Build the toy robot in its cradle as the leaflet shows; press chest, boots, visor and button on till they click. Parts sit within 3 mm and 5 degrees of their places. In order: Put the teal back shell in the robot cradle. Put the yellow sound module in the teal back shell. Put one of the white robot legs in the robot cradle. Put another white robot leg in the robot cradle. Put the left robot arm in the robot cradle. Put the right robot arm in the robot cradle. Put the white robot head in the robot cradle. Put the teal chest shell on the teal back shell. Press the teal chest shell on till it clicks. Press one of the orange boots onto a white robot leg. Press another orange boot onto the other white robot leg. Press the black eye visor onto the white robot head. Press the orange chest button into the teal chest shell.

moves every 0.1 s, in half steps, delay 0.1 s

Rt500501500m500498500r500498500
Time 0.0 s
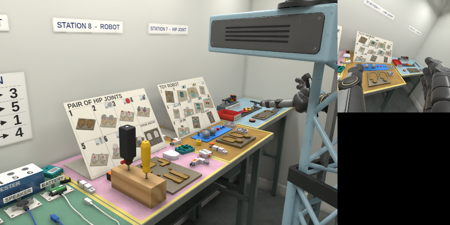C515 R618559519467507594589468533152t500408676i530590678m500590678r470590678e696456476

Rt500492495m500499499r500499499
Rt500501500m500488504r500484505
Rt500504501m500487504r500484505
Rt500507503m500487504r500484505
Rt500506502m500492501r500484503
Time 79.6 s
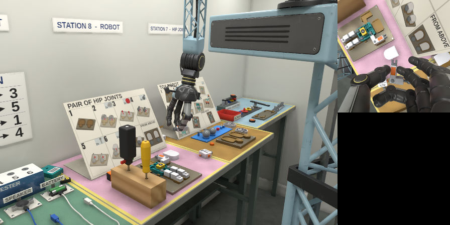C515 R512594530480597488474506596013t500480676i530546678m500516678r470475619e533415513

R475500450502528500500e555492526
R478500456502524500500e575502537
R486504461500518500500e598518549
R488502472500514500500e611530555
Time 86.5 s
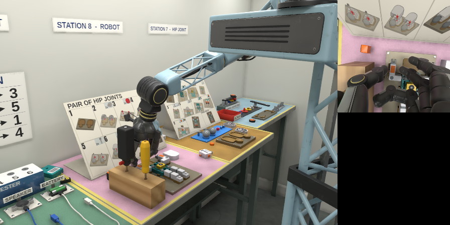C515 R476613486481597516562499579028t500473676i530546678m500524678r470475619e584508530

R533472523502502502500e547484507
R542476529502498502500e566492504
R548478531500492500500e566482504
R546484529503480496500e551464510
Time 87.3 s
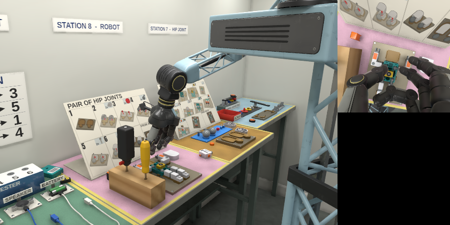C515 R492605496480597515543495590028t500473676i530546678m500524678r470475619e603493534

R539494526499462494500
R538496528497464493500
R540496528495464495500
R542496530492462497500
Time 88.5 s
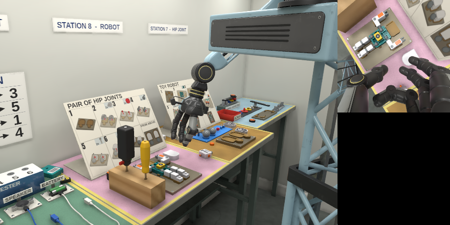C515 R520604514472594482472510595028t500473676i530546678m500524678r470475619e627462532

R541508526489484521500e607562461
R543510527490484525500e613582450
R542512529492484525500
R542514529496482526500e589582443
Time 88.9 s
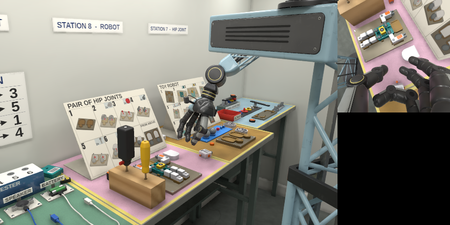C515 R529605520460587472459511591028t500473676i530546678m500524678r470475619e648477522

R541516526498484526500e580582439
R537518524498486524500e565582441
R533518521499488520500e548574449
R528522518502490516500e532556460
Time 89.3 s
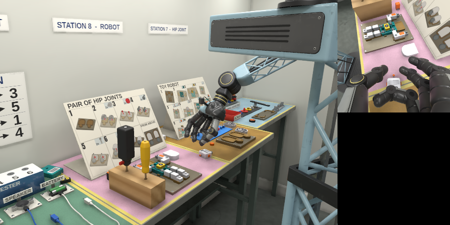C515 R537609525449579465448504585028t500473676i530546678m500524678r470475619e662494510

R524522516502492512500e521544471
R519520511e509530483
R509516507
hold
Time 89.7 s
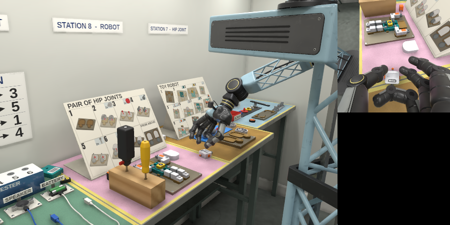C515 R542613528445575463444499583028t500473676i530546678m500524678r470475619e665501505

hold
R502500500
hold
Rt500484500i500515500m500509500
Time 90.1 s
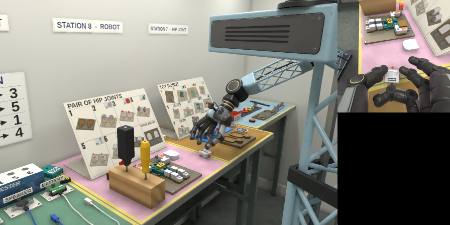C515 R542613528445575464444499583028t500473676i530546678m500524678r470475619e665501505

Rt500483500
Rt500485500i500511500m500510500
Ri500506501m500510500
Ri500504501m500510500
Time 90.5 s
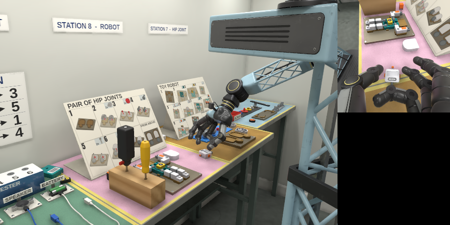C515 R542613528445575464444499583053t500458676i530560678m500534678r470475619e665500505

Ri500504501
Ri500505501
hold
Ri500505501
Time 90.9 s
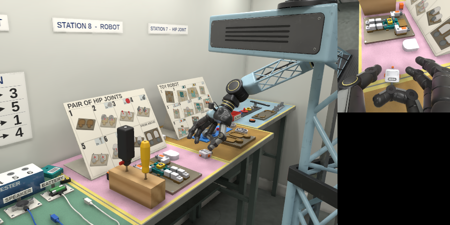C515 R542613528445575464444499583063t500456676i530568680m500542678r470475619e665500505

Ri500505501
Ri500505500
Ri500506500
Ri500506500
R500502500i500505500
R502508500i500505500
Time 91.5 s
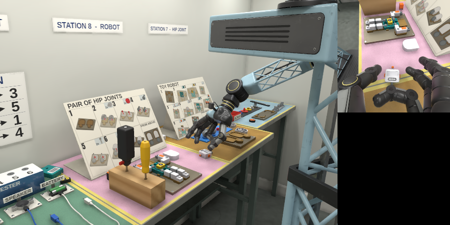C515 R542614528445575464444499583063t500456676i530577680m500542678r470475619e665501505

R502518498i500506499
R504528499i500506499
R502532500i500506499
R502528500i500505499
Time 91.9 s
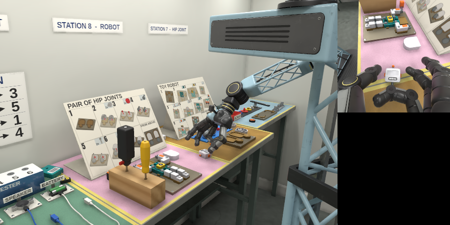C515 R543618528445575463444500583063t500456676i530584680m500542678r470475619e664504505

R500524500500502498500i500505499e494518497
R500516500i500504499e496514497
R500510500500500500500e496508499
hold
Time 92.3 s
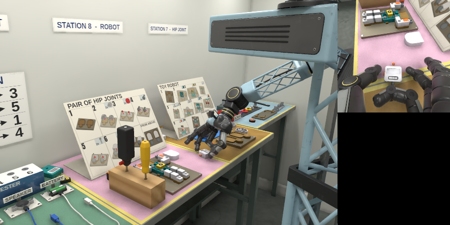C515 R543623528446576464445500583063t500456676i530590678m500542678r470475619e663507504

hold
Rt500501500m500498500
Rt500513500m500489500
hold
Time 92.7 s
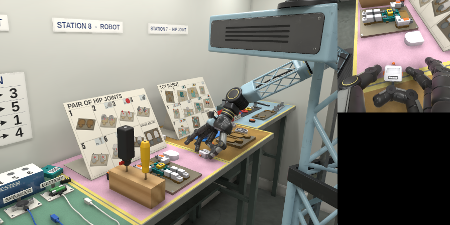C515 R543623528445576464444500583058t500458676i530590678m500540678r470475619e663507505

Rm500489500
Rt500508499m500490499
Rt500511498m500488498
Rt500514497m500487497
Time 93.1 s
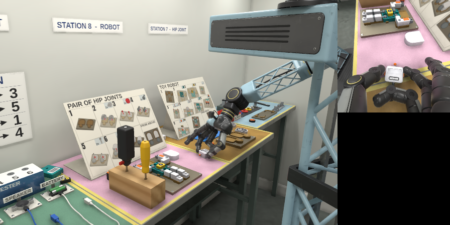C515 R543623528445576464444500583045t500466677i530590678m500534679r470475619e663507505

Rt500516497m500485497
Rt500518495
Rt500518495m500485497
hold
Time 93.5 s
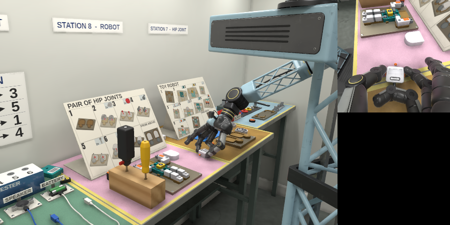C515 R543623528445576464444500583041t500472676i530590678m500535680r470475619e663507505

hold
R500490500
R500476500
R501460496
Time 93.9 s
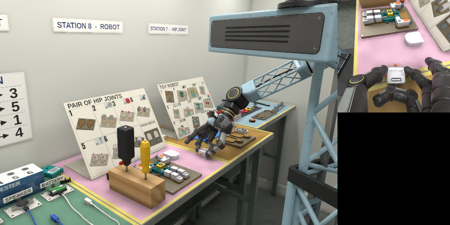C515 R543621528446576464444500583040t500473676i530590678m500537680r470475619e664505505

R503448490e518466499
R508444485e525462494
R511448479e528462490
R511456477e524468491
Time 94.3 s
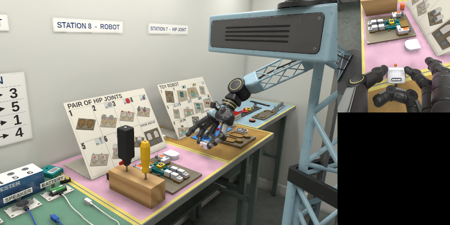C515 R544609525446576464444500583040t500473676i530590678m500537680r470475619e668496504

R509466481e520476491
R506476487e513484494
R503484492e509490495
R501492496
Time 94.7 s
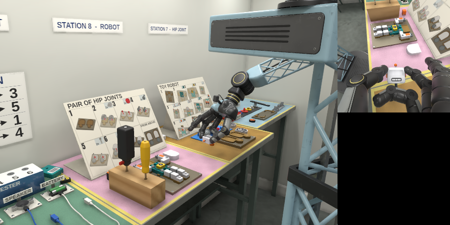C515 R546604522445576464444500583040t500473676i530590678m500537680r470475619e671492503

hold
hold
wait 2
R498500500
R494498499
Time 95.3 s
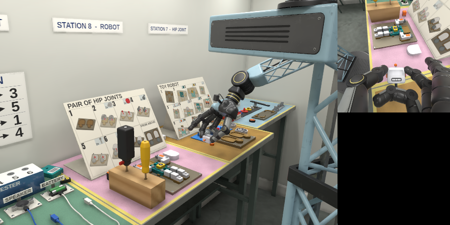C515 R546604522445576464444500583040t500473676i530590678m500537680r470475619e671492503

R488498496500502500500
R484496496
R481496495500504500500e485486516
R477496494500504500500e483480520
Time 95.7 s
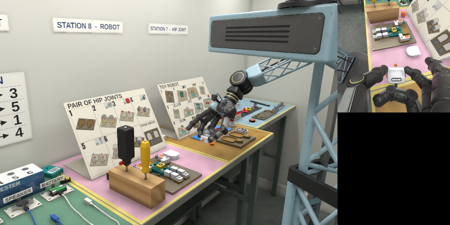C515 R542603521445575464446500584040t500473676i530590678m500537680r470475619e670490505

R471494494500504500500e481480521
R467494491500504500500e476478525
R467494491500506500500e474478524
R465494493500506500500e472476526
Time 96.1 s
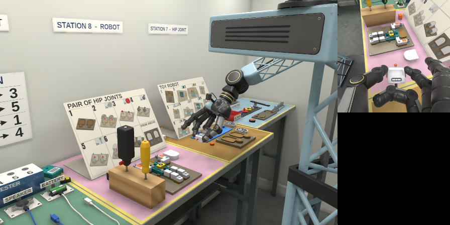C515 R536602520444576466449500586040t500473676i530590678m500537680r470475619e665486510

R463492490500506500500e470472528
R459492488500508500500e465470529
R459492490500508500500e461468531
R459492490500508500500e457464532
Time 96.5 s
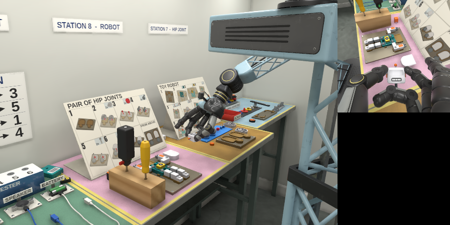C515 R527600518442576469453500588040t500473676i530590678m500537680r470475619e657480517

R459492488502508500500e455460532
R460492486500508500500e451462531
R459492488500508500500e449460531
R459492488500508500500e445458530
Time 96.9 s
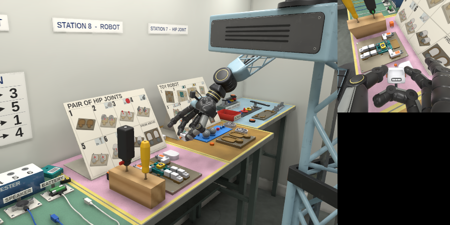C515 R518599516441576473459500591040t500473676i530590678m500537680r470475619e646471524

R460490486500510502500e439456529
R462492486500510502500e439460527
R461492488500510500500e434462525
R461494488502510500500e430458524
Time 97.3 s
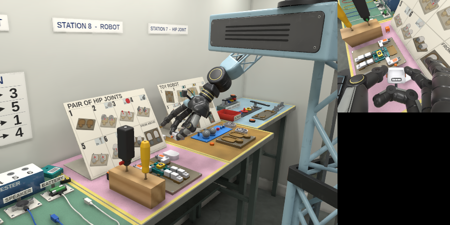C515 R509597513438575477465500594040t500473676i530590678m500537680r470475619e633463530

R460494484500510500500
R460492486500510500500
R462496484500512500500
R460494486500512500500
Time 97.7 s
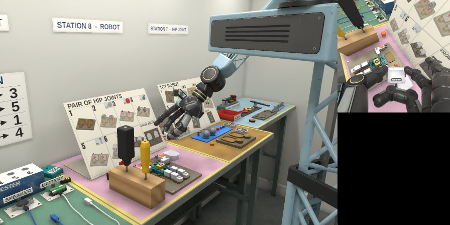C515 R501596511437575482473500596040t500473676i530590678m500537680r470475619e617455534

R458494484500512500500e422470511
R458494482502514500500e420472508
R459496480502516500500e418476506
R456498481500518500500e419482504
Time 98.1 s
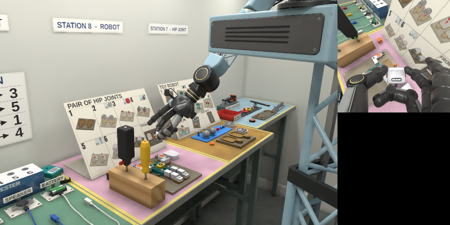C515 R492595507435575489483500598040t500473676i530590678m500537680r470475619e601449536

R455500479500520500500e419490502
R453502477500522500500e419498500
R455504475500526498500e423504499
R457508475500528500500
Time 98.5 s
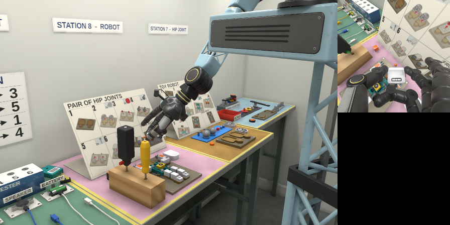C515 R482595503434575499499500600040t500474676i530590678m500537680r470475619e585449537

R463510474502528500500
R471514477502528500500e442530497
R477514480500528500500e456536497
R485516482500528500500e462538498
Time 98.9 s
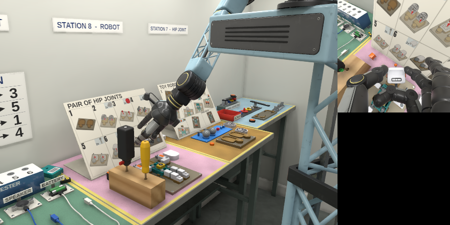C515 R475598499435575513520501598040t500474676i530590678m500537680r470475619e573455536

R492516485500528500500
R496516485500528500500
R504514488502526500500e472536496
R509512491502524500500e468530495
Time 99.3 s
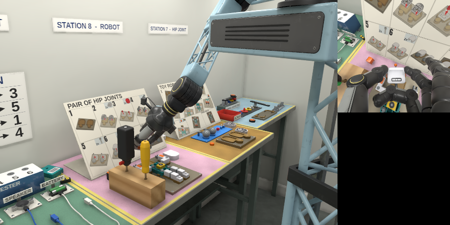C515 R474601496439575525539501592040t500474675i530590678m500537680r470475619e567463536

R511512494500522500500e473522494
R515510494500522500500e475520494
R519508497500520500500e479514495
R520504499500518500500e479506495
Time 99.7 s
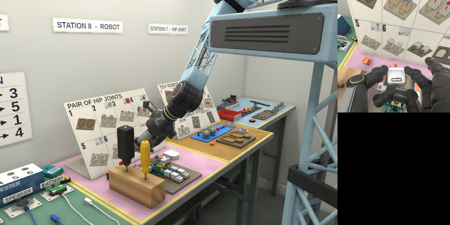C515 R478603495443575534553501585040t500474675i530590678m500537680r470475619e562467535

R522500503502518500500e481504495
R522500503502516498500e482502495
R518496503500512498500e482492495
R516498500500510500500e486492498
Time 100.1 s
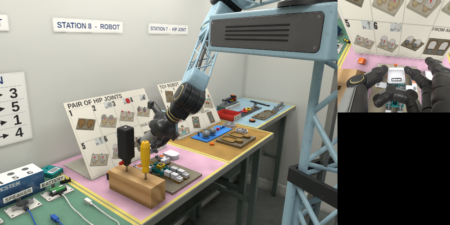C515 R482603496448575541562501579040t500474675i530590678m500537680r470475619e559466534

R512498500500508500500e488494498
R508496503
hold
hold
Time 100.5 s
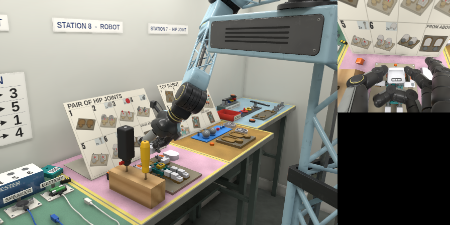C515 R484603496449575543565501576040t500474675i530590678m500537680r470475619e558466534

R500502500
R498508500500502500500
R498516502
R491524505502504498500
R487530508503504496500
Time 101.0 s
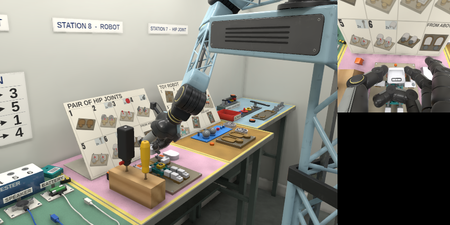C515 R483605497450575543566500576040t500474675i530590678m500537680r470475619e556469534

R485532508503504496500
R486528510503506496500
R491524507
R493520503502502498500
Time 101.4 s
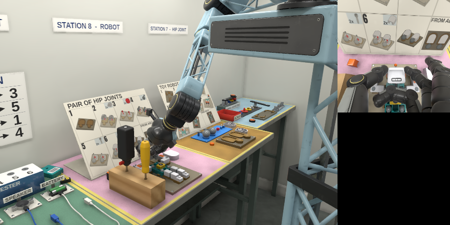C515 R480612499453575547568497573040t500474675i530590678m500537680r470475619e552474532

R498514502
R498508502
R500504500
hold
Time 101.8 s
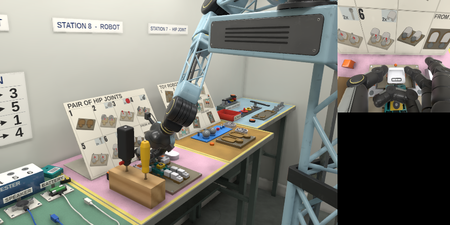C515 R480614499454575547569496573040t500474675i530590678m500537680r470475619e551476532

hold
hold
R500502500498500500500
R500504500496500497500
R500506502
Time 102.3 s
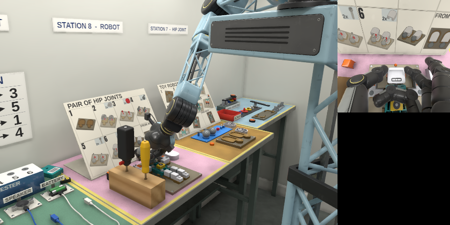C515 R480615499454575547569497573040t500474675i530590678m500537680r470475619e551476532

R500506502498500500500
R500506500498500500500
R500504500
R500506500
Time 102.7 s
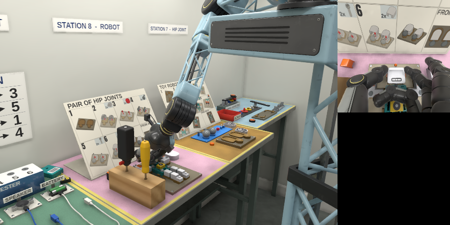C515 R480616499455577546569497573040t500474675i530590678m500537680r470475619e551476532

R500506500
hold
hold
hold
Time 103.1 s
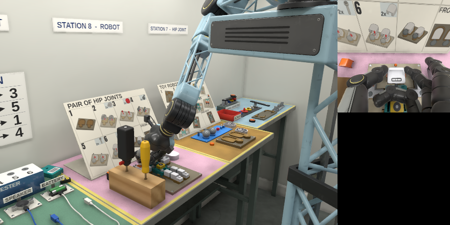C515 R480617499455577546569497573040t500474675i530590678m500537680r470475619e551477532

R500500500t500484500i500514493m500505498
Rt500485499i500515492m500506497
Rt500485499i500515492
Rt500488499i500509495m500502499
Rt500496500m500498500
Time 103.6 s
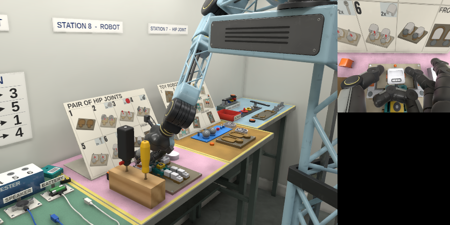C515 R480617499455577546569497573059t500460675i530605670m500542677r470475619e551477532

Rt500500501i500503499m500497501
Rt500504502m500497501
Rt500504502
Rt500502500
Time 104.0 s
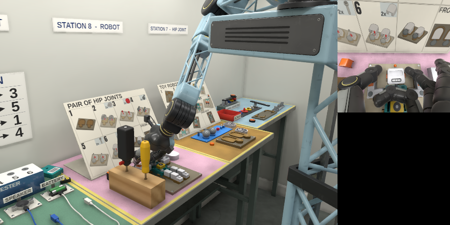C515 R480617499455577546569497573057t500459676i530610668m500539678r470475619e551477532

hold
hold
R502488502t500499500
R504472503
